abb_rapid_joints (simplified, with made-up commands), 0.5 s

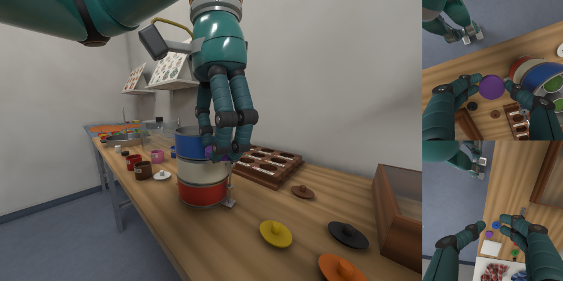R joints 93 97 -52 128 122 -102 45, 290 -296 283, -1 0 -100, 97 24 -1, 24, tips 0 -21 145, 12 20 146, -12 20 147. L joints 89 77 -63 135 -76 91 147, 313 202 176, 1 1 -100, 36 93 1, 41, tips 0 29 146, 12 -26 146, -12 -32 146. Torso joints 484. Base. Head 46 14. Camera 173 67 231, 68 70 -25, 72 -70 0
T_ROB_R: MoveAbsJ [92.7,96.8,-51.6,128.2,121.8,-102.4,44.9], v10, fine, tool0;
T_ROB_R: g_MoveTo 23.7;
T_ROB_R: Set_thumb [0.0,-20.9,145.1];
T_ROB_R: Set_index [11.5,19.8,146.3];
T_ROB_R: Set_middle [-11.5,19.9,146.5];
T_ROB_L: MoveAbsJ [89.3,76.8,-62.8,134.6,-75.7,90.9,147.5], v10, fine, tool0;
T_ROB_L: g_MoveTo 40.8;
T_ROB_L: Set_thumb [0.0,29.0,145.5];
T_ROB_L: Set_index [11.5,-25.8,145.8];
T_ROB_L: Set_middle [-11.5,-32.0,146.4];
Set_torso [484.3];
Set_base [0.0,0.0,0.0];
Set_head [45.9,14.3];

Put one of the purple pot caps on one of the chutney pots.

T_ROB_R: MoveAbsJ [92.7,96.8,-51.6,128.1,121.8,-102.5,44.9], v10, fine, tool0;
T_ROB_R: g_MoveTo 24.2;
T_ROB_R: Set_thumb [0.0,-20.6,145.0];
T_ROB_R: Set_index [11.5,20.7,146.7];
T_ROB_R: Set_middle [-11.5,20.2,146.6];
T_ROB_L: MoveAbsJ [88.1,86.7,-60.9,119.1,-72.4,95.9,137.0], v300, fine, tool0;
T_ROB_L: g_MoveTo 25.7;
T_ROB_L: Set_thumb [0.0,26.5,144.6];
T_ROB_L: Set_index [11.5,-26.3,145.7];
T_ROB_L: Set_middle [-11.5,-28.5,145.8];
Set_head [45.8,14.3];
